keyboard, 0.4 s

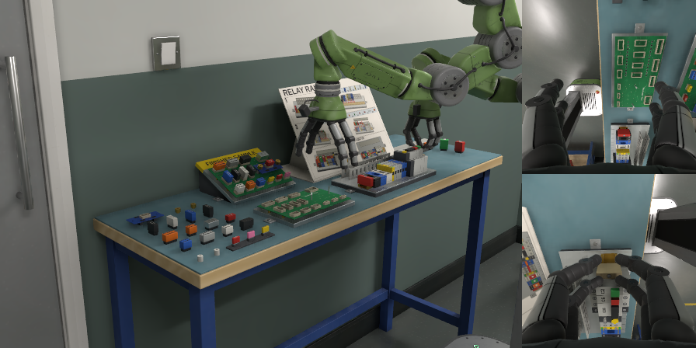R 495 460 1792, 0 100 1, 68 0 -73, 18, tips 18 -17 146, 18 17 146, -18 17 146, -18 -17 146. L 154 382 1396, 0 100 0, -66 0 75, 126, tips 18 74 147, 18 -74 147, -18 -74 147, -18 74 147. Base. Camera 545, 0 29 96, 100 1 0

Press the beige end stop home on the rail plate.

R> d1 f13 w1
